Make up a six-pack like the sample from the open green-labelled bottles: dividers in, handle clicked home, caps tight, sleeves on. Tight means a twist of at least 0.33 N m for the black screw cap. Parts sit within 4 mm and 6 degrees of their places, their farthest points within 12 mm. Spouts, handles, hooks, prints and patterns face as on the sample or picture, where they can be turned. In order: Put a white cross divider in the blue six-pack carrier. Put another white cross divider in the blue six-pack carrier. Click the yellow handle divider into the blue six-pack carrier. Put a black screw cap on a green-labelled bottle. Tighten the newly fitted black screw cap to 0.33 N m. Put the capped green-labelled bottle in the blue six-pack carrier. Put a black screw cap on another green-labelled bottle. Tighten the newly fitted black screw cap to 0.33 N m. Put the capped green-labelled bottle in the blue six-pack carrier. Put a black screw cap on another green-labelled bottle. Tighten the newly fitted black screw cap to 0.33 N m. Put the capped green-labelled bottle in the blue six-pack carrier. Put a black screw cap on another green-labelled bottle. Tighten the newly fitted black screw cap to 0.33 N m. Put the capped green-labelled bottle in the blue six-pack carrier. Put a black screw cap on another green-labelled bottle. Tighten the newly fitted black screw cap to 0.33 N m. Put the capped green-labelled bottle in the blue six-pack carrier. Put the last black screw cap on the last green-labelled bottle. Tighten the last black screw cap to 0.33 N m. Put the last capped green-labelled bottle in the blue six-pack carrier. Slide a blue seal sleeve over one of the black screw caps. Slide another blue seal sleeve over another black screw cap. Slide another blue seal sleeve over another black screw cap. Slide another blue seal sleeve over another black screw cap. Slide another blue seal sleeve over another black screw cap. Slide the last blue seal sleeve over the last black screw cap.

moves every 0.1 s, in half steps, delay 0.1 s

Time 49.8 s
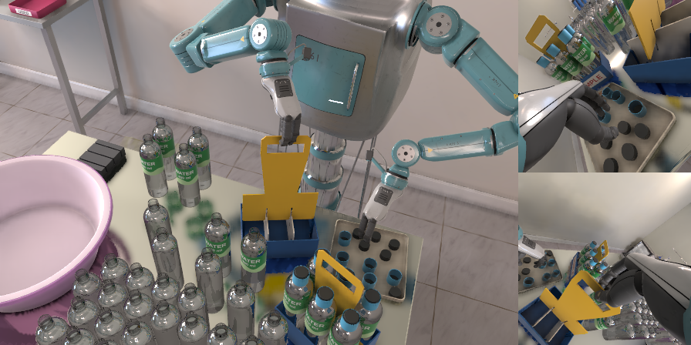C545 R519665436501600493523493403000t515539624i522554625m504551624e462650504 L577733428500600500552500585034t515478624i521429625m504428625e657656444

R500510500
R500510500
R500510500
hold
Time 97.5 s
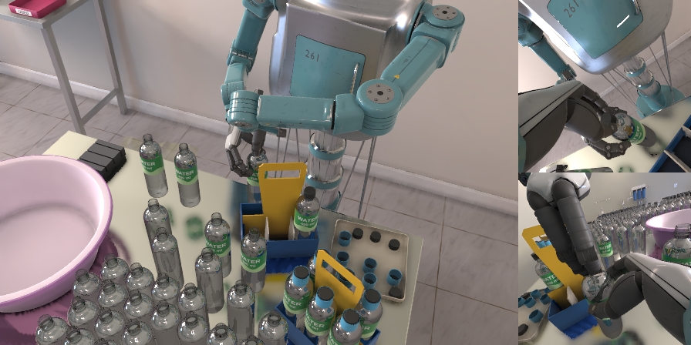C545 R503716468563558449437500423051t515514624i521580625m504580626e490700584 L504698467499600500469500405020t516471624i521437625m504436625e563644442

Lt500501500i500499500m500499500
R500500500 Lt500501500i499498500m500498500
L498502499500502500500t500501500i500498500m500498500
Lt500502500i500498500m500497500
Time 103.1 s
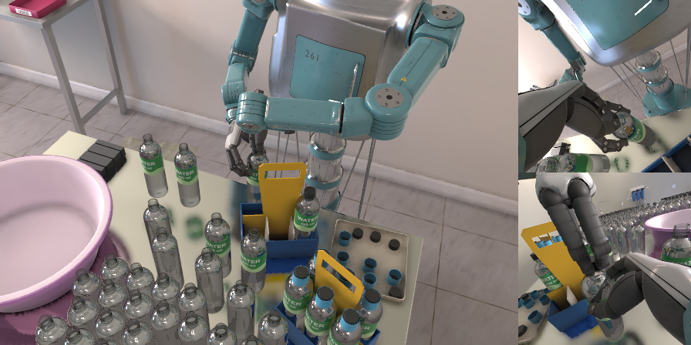C545 R503716468563558448436500423051t517513625i521579625m504579624e491700584 L503699467500600500493500400016t526469623i520435625m503440624e568645438

L502500501500542500500t484477491
hold
Rt498531493i500483497m501492499 Lt481477490m502503498
L502498501497504501500
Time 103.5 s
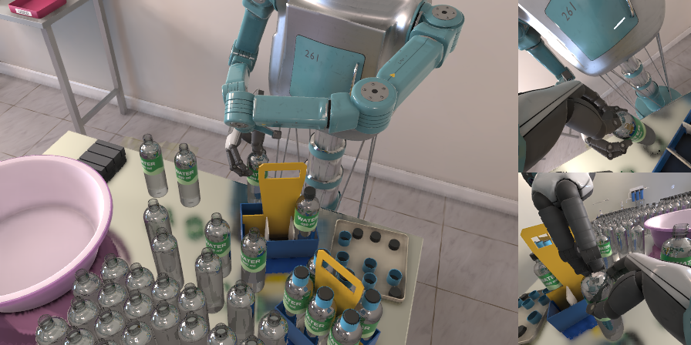C545 R503716468562558447436500424051t518513625i521579625m504578624e492700584 L503699467500600501476501403016t526469623i520435625m503441624e564645441

hold
hold
Rt497529494i500484498 Lt491489497i500510497m501502499
R500500500t497521496i500489498m500495499 L503500499t500501500i500501500m500501500
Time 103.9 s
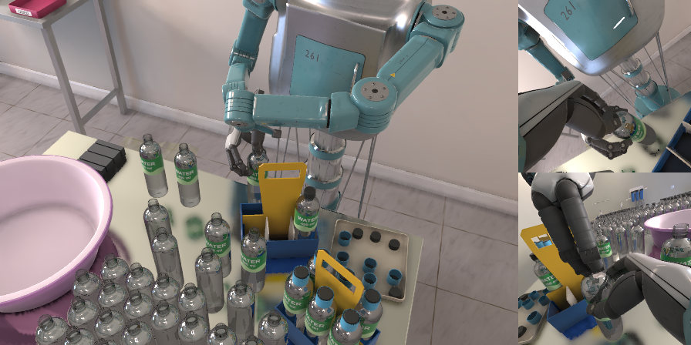C545 R503716468562558447435500424051t517513625i521578625m504578624e492700584 L503699467499600500476500403016t527469623i520434625m504440624e563645441

Rt499507500i500496500m500498500 Li500499500m500499500
Rt501500500i500501500m500500499 Lt498502500i500498500m500497500
Rt502499500i500501500m500501500 Lt497502500i500498500m500496500
Rt502499500i500502500m500502500 L500500500500494500500t497502500i500498500m500496500e503492495
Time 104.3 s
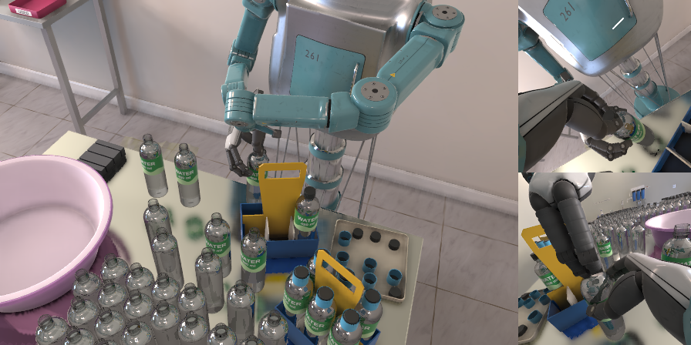C545 R503716468563558448436500423055t517510625i521581625m504580624e490700584 L504699467500600500475500403022t528472623i520432625m504438624e563645441

Rt501499500i500502500m500502500 L500500500500458500500t493509501i500492500m500488501e534496472
R503500499t501495499i500505500m500505500 L501500498500418500500t491509501i501494500
Rt499490499i500510500m500511500 L504498498500398500500t492507501
Ri500510500m500510501 L503498499502396501500t494502500e589490450
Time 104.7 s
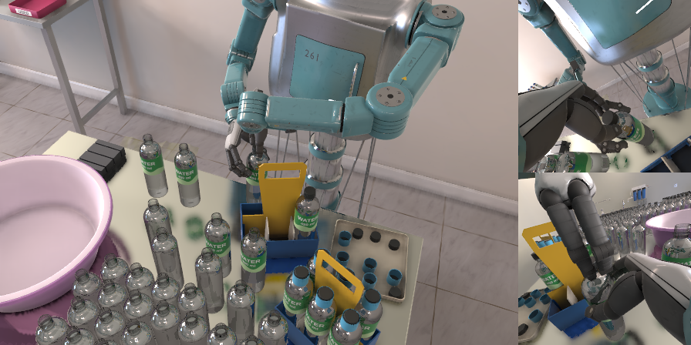C545 R503716468563558449437500422067t517505624i521587625m504586625e490700584 L504699467500600499523499403039t519480624i521426625m504427625e575645433

Rt498495500i500506500 L501498503502400501500
Rt499499500 L501498503502406501500t498500500
Rt499501500m501500500 L502498504502412501500
L502498504502416501500e531494489
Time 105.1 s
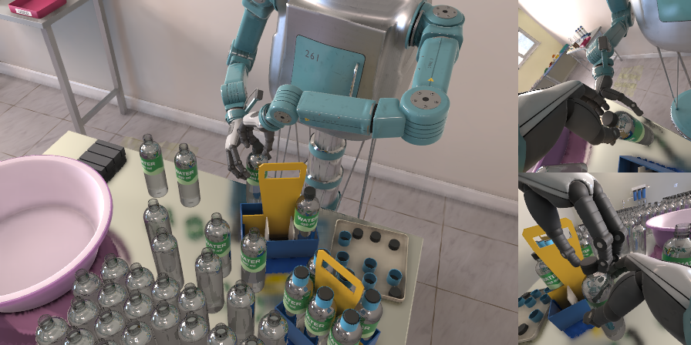C545 R503716468564558449437500422077t516500624i521592625m504592625e490700584 L504699467501600499580499440040t516481624i521425625m504426625e588638427

L501498503502426501500e523534498
L497498501502454501500
hold
L498500499500496500500
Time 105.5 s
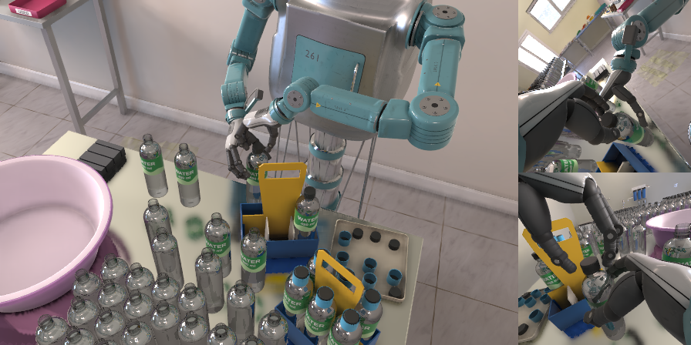C545 R503716468563558449437500422077t516501624i521592625m504592625e490700584 L504698468500600500596500471040t516481624i521425625m504426625e590643426

hold
hold
R490498508 Lt499497500i500503500m500503500
R479496518 L502502501t500496500i500502500m501501500
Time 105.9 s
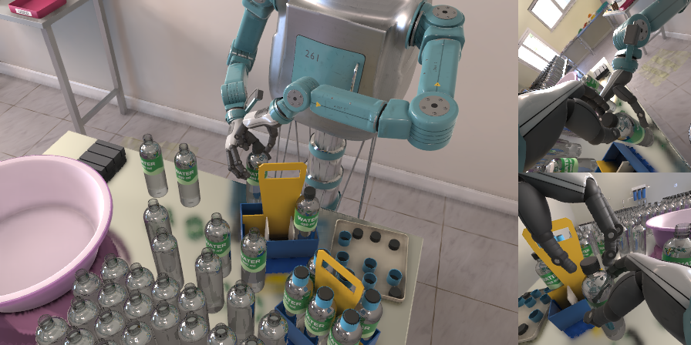C545 R502716468564558449437500422077t516501624i521592625m504592625e490700584 L504698468500600500596500472038t515480624i521426625m504427625e590643426

R458496532 Lt500489498i500507499m501504499
R441494548 L499500502t500497500i500504500m500505500
R427494558500498500500 Lt500497500i500504500
R420496563 Lt500504501i500504501m500504501
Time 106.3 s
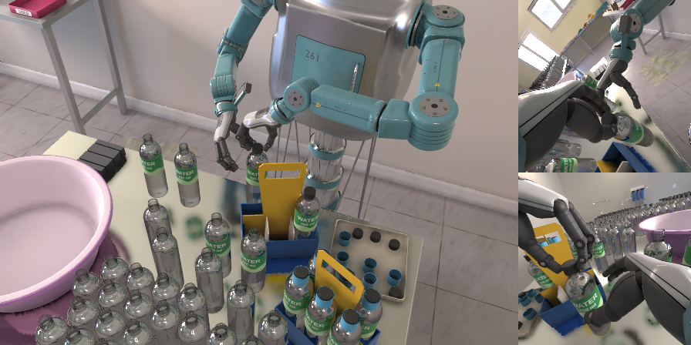C545 R491714478564558449437500422077t516501624i521592625m504592625e478691594 L504698468500600500596500472027t515474624i521432625m504432625e590643426

R417498563500498500500 L500500500i500504500m500505500
R419498560 Li500505500m500505500
R437498543500498500500 Li500502500m500506500
R457500527 Lm500506500
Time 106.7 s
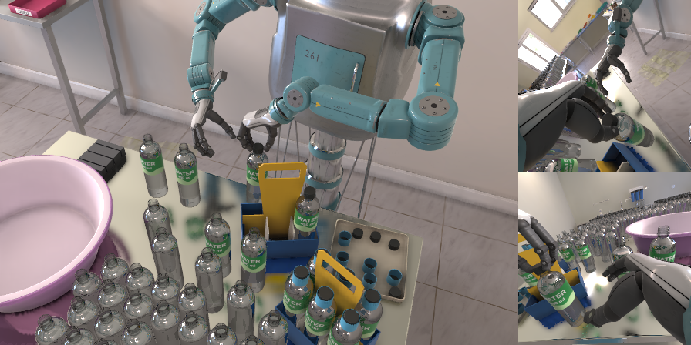C545 R475714489564558450438500421077t516501624i521592625m504592625e461670603 L504698468500600500596500472025t515477624i521436626m504437626e590643426

R469500518498498499500 Lt500496499i500503499m500501499
R470498517e446426487 Lt500488498i500507498m500502498
R464500515502500501500e474458496 Lt501485497i500508498m500503498
R455500519e520510520 Lt501484496i500510497m500505498
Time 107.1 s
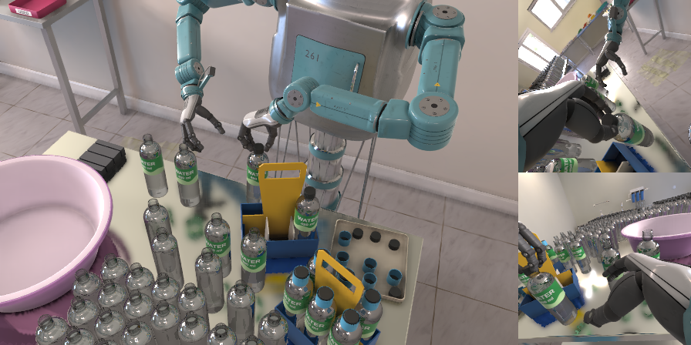C545 R468714493565558450439500421077t516501624i521592625m504592625e451657602 L504698468500600500596500472021t515474624i521438625m504438625e590643426

R433498526501498498500 Li499510497m500506498
R411496531498496499500 Li499511496m501507497
R398496525498496499500 L500496500
R395496516500496500500 L498490499i499511497
